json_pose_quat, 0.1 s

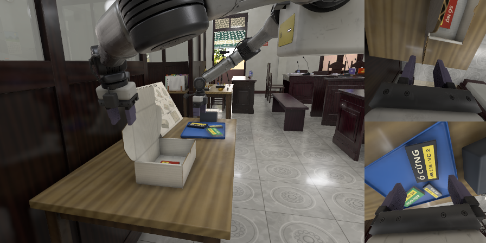R 435 -556 877, 0 0 -100, -21 -98 0, 91. L 540 186 1019, 0 -26 -97, -100 0 0, 40. Base. Camera 225 758 1172, 23 -94 -26, -97 -23 -3
{"right": {"position": [0.435, -0.556, 0.877], "rotation": [0.000, 0.994, -0.107, -0.002], "gripper": 0.091}, "left": {"position": [0.540, 0.186, 1.019], "rotation": [0.093, 0.701, -0.701, 0.093], "gripper": 0.040}, "base": [0.000, 0.000, 0.000]}

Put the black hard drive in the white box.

{"right": {"position": [0.445, -0.557, 0.850], "rotation": [0.001, 0.994, -0.105, -0.002]}}
